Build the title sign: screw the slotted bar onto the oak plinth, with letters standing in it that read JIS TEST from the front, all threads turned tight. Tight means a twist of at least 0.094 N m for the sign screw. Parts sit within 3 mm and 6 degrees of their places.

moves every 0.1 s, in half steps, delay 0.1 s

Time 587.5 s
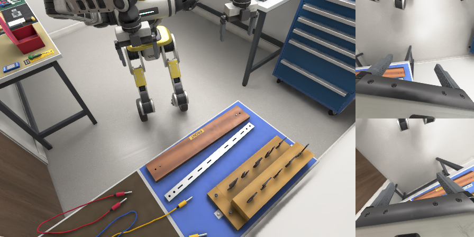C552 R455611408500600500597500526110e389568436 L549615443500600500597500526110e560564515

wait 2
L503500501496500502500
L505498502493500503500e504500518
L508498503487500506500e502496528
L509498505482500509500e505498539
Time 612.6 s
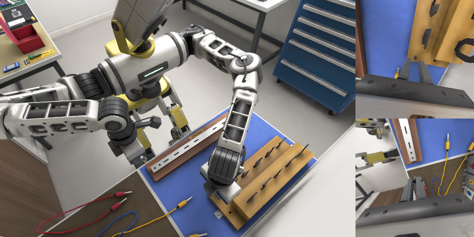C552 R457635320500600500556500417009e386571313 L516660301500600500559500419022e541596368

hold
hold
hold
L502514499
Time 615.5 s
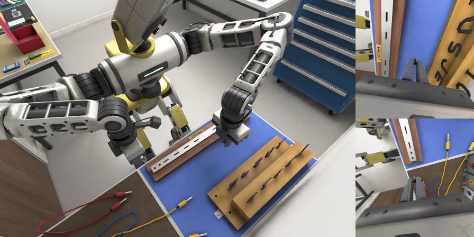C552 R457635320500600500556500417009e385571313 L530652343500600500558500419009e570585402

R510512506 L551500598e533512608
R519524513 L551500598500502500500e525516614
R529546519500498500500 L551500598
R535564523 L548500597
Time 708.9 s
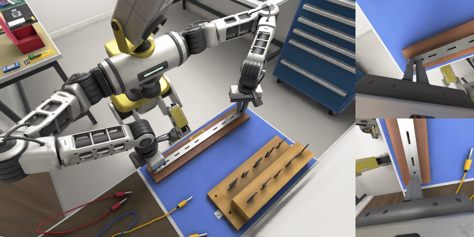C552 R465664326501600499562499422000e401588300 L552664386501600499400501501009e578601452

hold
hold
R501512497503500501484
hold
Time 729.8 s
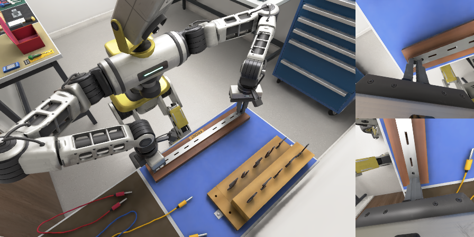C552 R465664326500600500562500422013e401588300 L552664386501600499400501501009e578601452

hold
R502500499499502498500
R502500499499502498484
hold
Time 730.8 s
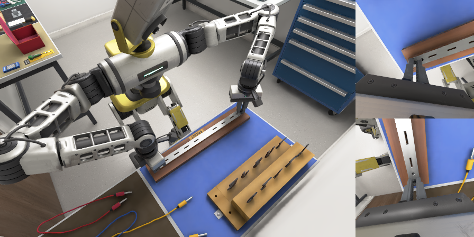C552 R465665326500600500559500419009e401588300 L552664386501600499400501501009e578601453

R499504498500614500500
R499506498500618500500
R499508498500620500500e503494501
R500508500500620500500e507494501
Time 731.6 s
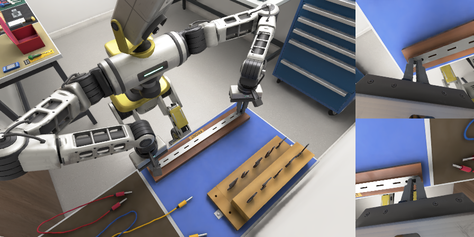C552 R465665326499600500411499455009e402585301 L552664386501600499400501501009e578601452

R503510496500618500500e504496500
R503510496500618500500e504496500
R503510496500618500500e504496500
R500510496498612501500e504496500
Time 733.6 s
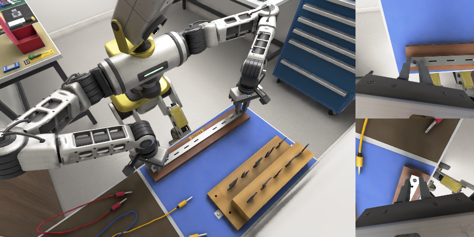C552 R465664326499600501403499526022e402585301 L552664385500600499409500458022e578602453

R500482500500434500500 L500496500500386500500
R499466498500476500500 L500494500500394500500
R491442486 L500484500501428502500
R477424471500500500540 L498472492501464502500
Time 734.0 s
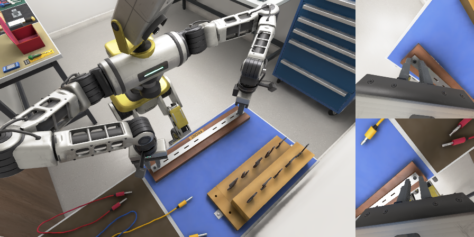C552 R465657325500600500401500486022e399583302 L552662386500600500469500405022e578601453

R460432448500500500540 L498462463500476500500
R447454430500500500526e421512524 L495458434500474500500e508458428
R440468420e426520526 L493464410500470500500
R440472420 L492472404500470500500
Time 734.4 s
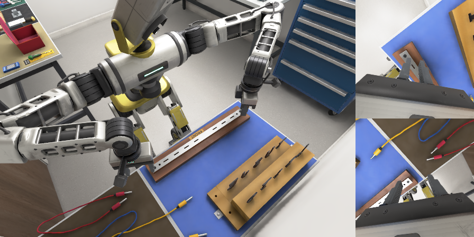C552 R454645311500600500401500486066e382584308 L551654373500600500489500401022e579594439

R444474423 L492474400500470500500
R450478431 L492474400500470500500
R463484449 L492476400500470500500
R477490469 L493476401499470498500e473476409
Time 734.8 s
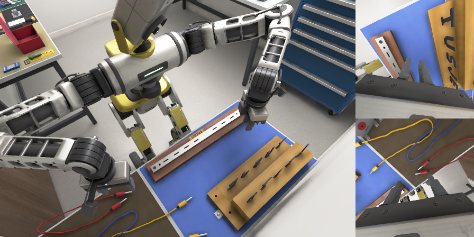C552 R444640297500600500401500486066e373590311 L549648351500600500512500401022e576588418

R489496485 L493474401499468498500e465476412
L492474400498468501500e460482415
L492474400498470501500
L495474401499470498500
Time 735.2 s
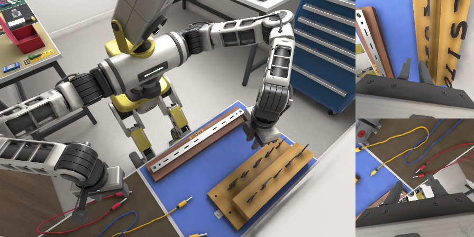C552 R442639295500600500401500486066e372590312 L548642330500600500534500406022e568584399

L500478401499470498500
L505484403500470500500
L520494415498472501500
L530504433497476499500
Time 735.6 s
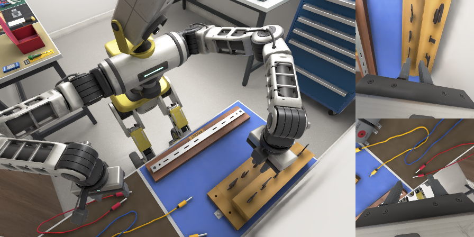C552 R442639295500600500401500486066e372590312 L549639309499600501554501416022e555587381

L530512460499484498500
L517516481499492498500
L510512493
hold
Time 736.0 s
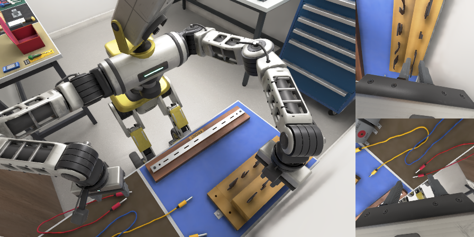C552 R442639295500600500401500486066e372590312 L553641304500600500561500421022e550590375

hold
hold
hold
L500510500500502500500
L500524500e504502503
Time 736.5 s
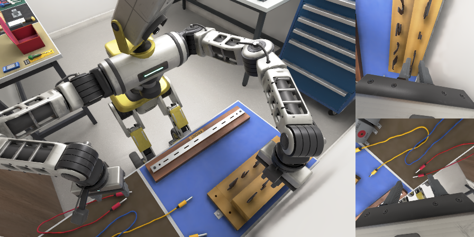C552 R442639295500600500401500486066e372590312 L553642303500600500561500421022e550591375

L501538502500502500500
L501544502
L500538500
L500524500
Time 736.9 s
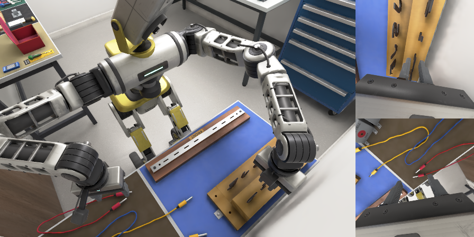C552 R442640295500600500401500486066e372590312 L553651304500600500560500420022e551594376

hold
L500502500
hold
L500500500500500500478
hold
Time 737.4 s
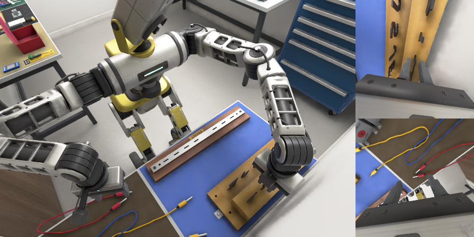C552 R442640295500600500401500486066e372590312 L553652304500600500560500420022e552594376

hold
hold
L500492500
L500476500
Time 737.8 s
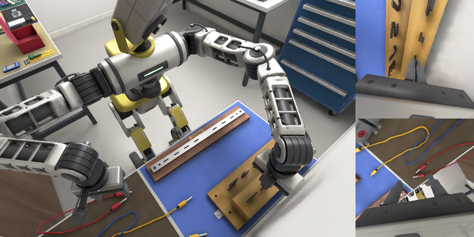C552 R442640295500600500401500486066e372590312 L553651304500600500560500420002e552594376

L490462511
L474458534500502500500
L458468557e539458550
L444486577e543462559
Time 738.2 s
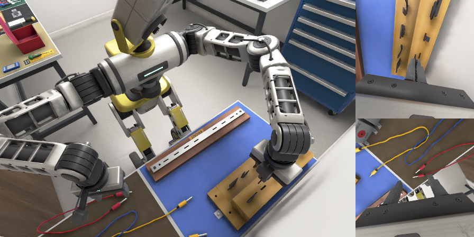C552 R442640295500600500401500486066e372590312 L549644308500600500559499419002e554590379

L429502580e536472552
L416508566e517480532
L403510543501502502500e497488504
R500500500 L393512522e476490478
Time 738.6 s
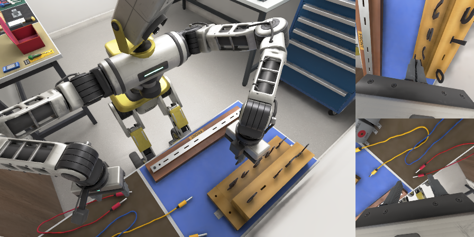C552 R442640295500600500401500486066e372590312 L530645324500600499559499419002e561583389

L389514508e462490462
L389514504e455494457
L389514504e450496455
L389514504501502502500e444496456
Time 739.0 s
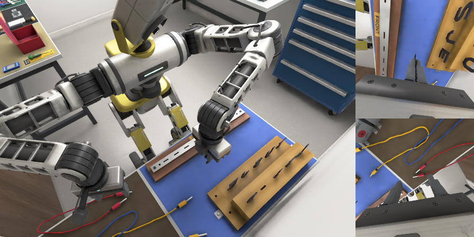C552 R442639295500600500401500486066e372590312 L506648325500600500558500419002e551581380

L389514504
L392512505500502500500
L402514513
L419514530
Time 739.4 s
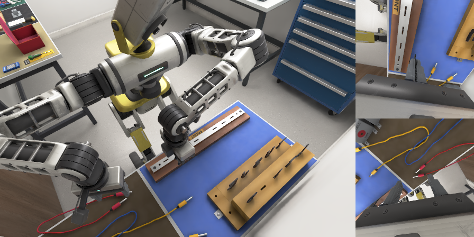C552 R442639295500600500401500486066e372590312 L483651327500600500557500418002e538581371

L443516534e470494488
L470518525
L489516514
hold
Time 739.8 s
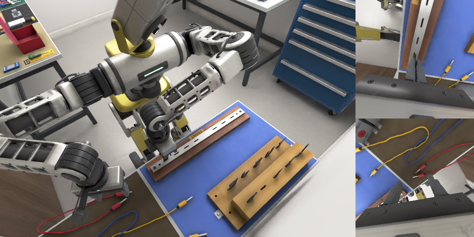C552 R442639295500600500401500486066e372590312 L475654333500600500557500418002e534581370

hold
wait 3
L500502500
L500506500
L500508500
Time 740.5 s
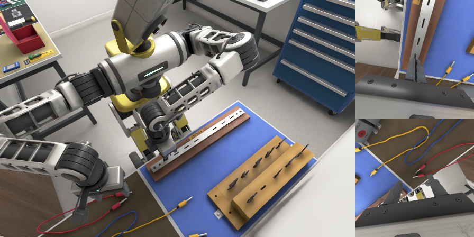C552 R442639295500600500401500486066e372590312 L475655333500600500557500418002e534581370

L500508500
L500510500
L500510500
L500510500
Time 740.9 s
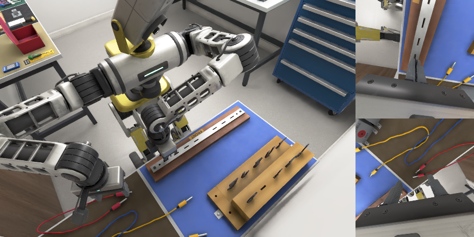C552 R442639295500600500401500486066e372590312 L475657332500600500557500418002e534582369

L500512500
L500510500
L500508500
L500506500
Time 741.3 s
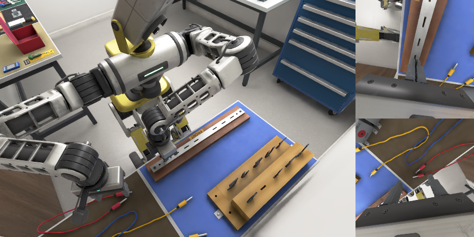C552 R442639295500600500401500486066e372590312 L475659332500600500557500418002e534583369

hold
hold
L500500500
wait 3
L500500500500500500520
hold
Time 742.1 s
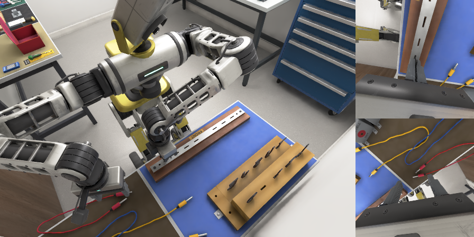C552 R442639295500600500401500486066e372590312 L475659333500600500557500418014e534583369

hold
hold
L500494500
L500480500
L502460499
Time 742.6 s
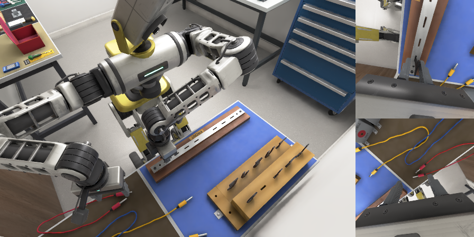C552 R442639295500600500401500486066e372590312 L475658333500600500557500418022e534582369

L506436499
L524432500
L562456500e544480532
L595486499e564492541
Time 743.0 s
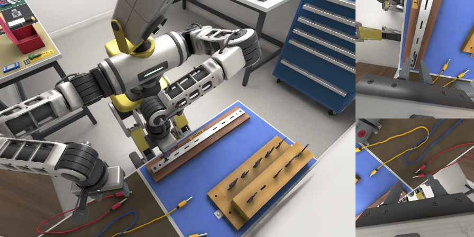C552 R442639295500600500401500486066e372590312 L477647332500600500557500418022e536578372

L608500500
L610504499500498500500
L610504499
L610504499e556510549
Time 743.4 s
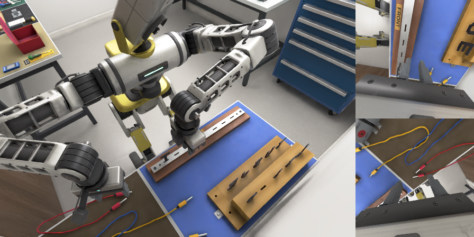C552 R442639295500600500401500486066e372590312 L502645332500600500558500418022e554580384

L609504502502498499500e549510548
L608502500e545512548
L610504499e538514544
L609502497499498498500
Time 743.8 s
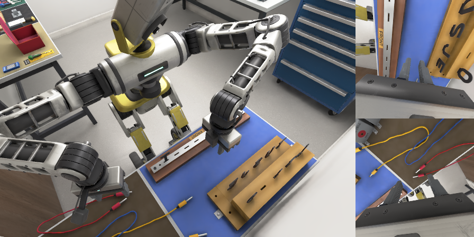C552 R442639295500600500401500486066e372590312 L526646332499600501559501419022e564582394

L609504497
L601508490
L584516476
L560522467
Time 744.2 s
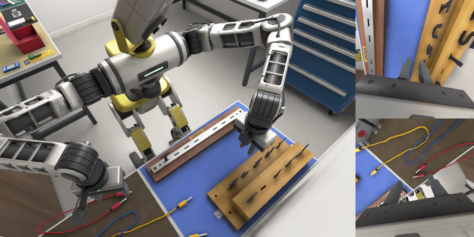C552 R442639295500600500401500486066e372590312 L546647331500600500559500419022e569586399

L532524474
L511518486499498498500
L502510495
Le497494499
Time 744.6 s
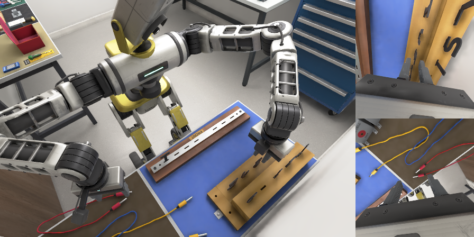C552 R442639295500600500401500486066e372590312 L555651326500600500560500420022e568590396

hold
hold
hold
L500510500
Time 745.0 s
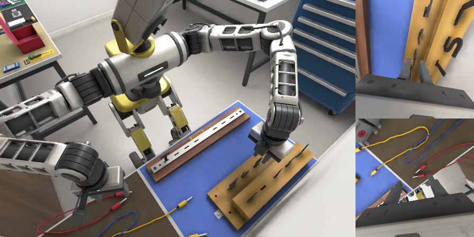C552 R442639295500600500401500486066e372590312 L555652326500600500560500420022e568589396

L500522500
L500538500501502502500
L500544500
L500538500
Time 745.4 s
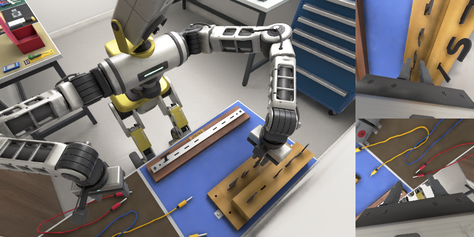C552 R442639295500600500401500486066e372590312 L555658326500600500559501419022e568591396

L500524500
L500510500
hold
hold
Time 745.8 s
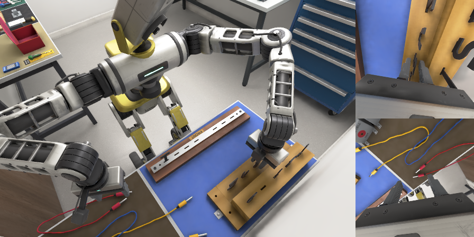C552 R442639295500600500401500486066e372590312 L555662326500600500559500419022e569594395

L500500500500500500478
hold
hold
hold
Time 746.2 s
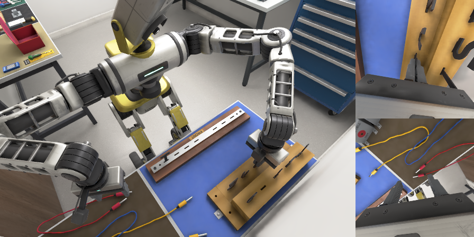C552 R442639295500600500401500486066e372590312 L555662326500600500559500419002e569594395

L500492500
L500476500
L492456502e496474506
L477438502e492460506
L450444506e488464499
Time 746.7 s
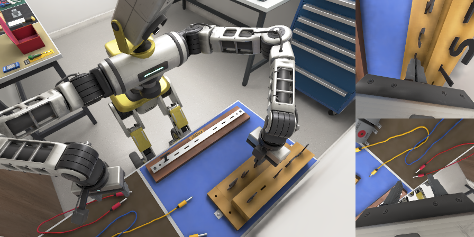C552 R442640295500600500401500486066e372590312 L553656326500600500559500419003e568589396

L418472508
L397496511500502500500
L391500512
L391500512
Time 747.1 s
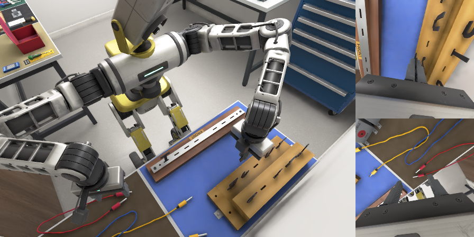C552 R442639295500600500401500486066e372590312 L535650328500600500559500419003e564585392

L392502511e465484463
L392502511500502500500e459482460
L392502511e454486458
L392502511501502502500e449486458
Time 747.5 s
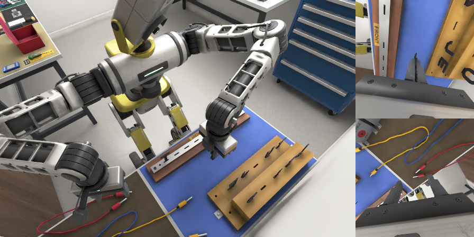C552 R442639295500600500401500486066e372590312 L515650330500600500558500419003e558583386

L393502513e447490459
L404504521
L421508535
L446512536
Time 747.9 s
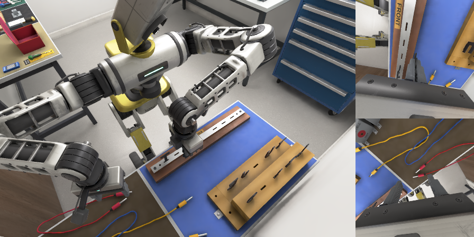C552 R442639295500600500401500486066e372590312 L490651334500600500558500418003e545580376

L472516524500502500500
L490514511
L500508504
L501502502
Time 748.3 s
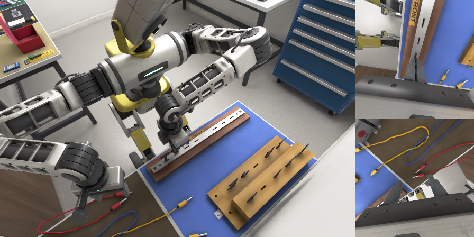C552 R442639295500600500401500486066e372590312 L484654339500600500557500418003e544581375

hold
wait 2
L502502499
L501504497500498500500
L501508497
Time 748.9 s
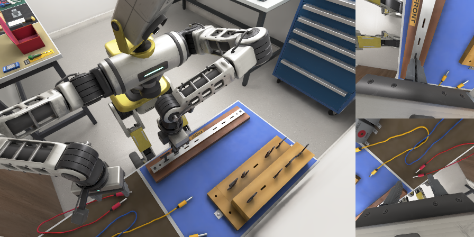C552 R442639295500600500401500486066e372590312 L485654339500600500557500418003e544581375

L501510497
L500510500
L500510500
L500510500
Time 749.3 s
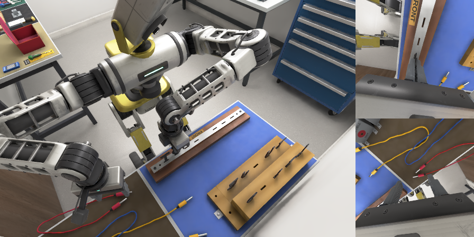C552 R442639295500600500401500486066e372590312 L485656339500600500558500418003e544582374

L500510500
L501510502
L501510502
L500508500
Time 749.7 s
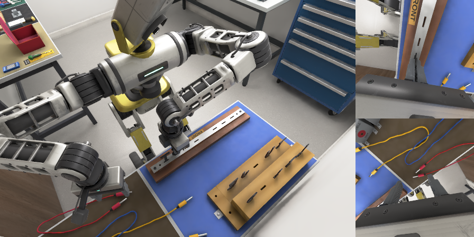C552 R442639295500600500401500486066e372590312 L485659339500600500557500418003e544583374

hold
hold
L500500500
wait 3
L500500500500500500520
hold
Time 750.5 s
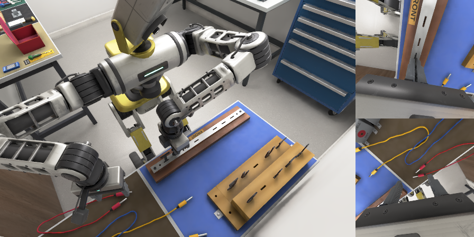C552 R442639295500600500401500486066e372590312 L485659339500600500558500418005e544583374

hold
hold
hold
L500488500
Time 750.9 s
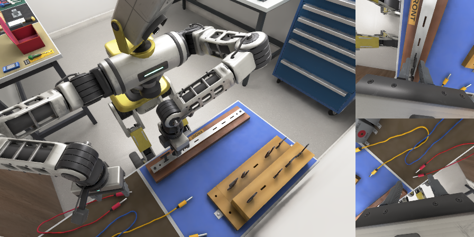C552 R442639295500600500401500486066e372590312 L485659339500600500558500418023e544583374

L500474500
L504450498
L507428497
L533440480
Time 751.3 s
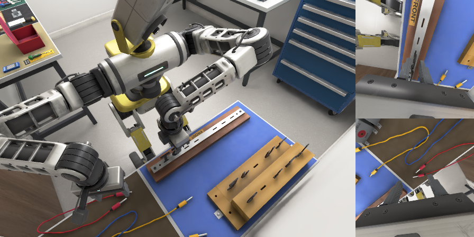C552 R442639295500600500401500486066e372590312 L485651338500600500557500418023e544581375

L565472460e525496521
L587496450500498500500
L592502446
L592504446500498500500
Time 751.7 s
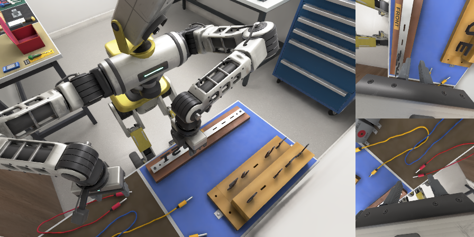C552 R442639295500600500401500486066e372590312 L502645329500600500558500419023e551581380

L592506446e518518505
L591506444499498498500e510514502
L588506443
L575514444
